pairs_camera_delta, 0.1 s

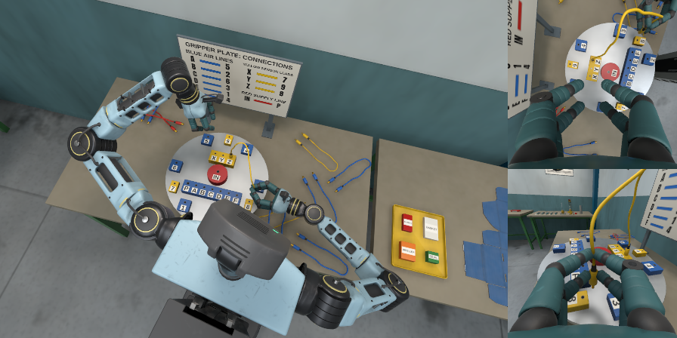R 1 77 1018, -91 -35 24, 42 -83 37, 0, tips 19 -4 131, 19 7 131, -19 13 131, -19 -9 131. L -151 -150 921, 20 39 90, -4 92 -39, 23, tips 19 20 131, 19 -19 131, -19 -20 131, -19 19 131. Base. Camera 1939, 7 -41 -91

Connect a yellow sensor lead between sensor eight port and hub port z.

R: position x=-4 y=+18 z=+9 rotation rx=+2.3 ry=-5.4 rz=+1.3 grip=+1 thumb thumb_x=+0 thumb_y=+21 thumb_z=-13 index index_x=+0 index_y=-33 index_z=-23 middle middle_x=+0 middle_y=-34 middle_z=-21 ring ring_x=+0 ring_y=+33 ring_z=-22 | L: position x=+0 y=+0 z=+0 grip=+1 thumb thumb_x=+0 thumb_y=+0 thumb_z=+0 index index_x=+0 index_y=-1 index_z=+0 middle middle_x=+0 middle_y=+0 middle_z=+0 ring ring_x=+0 ring_y=+0 ring_z=+0 | base forward=+0 left=+0 turn_left=+0.0
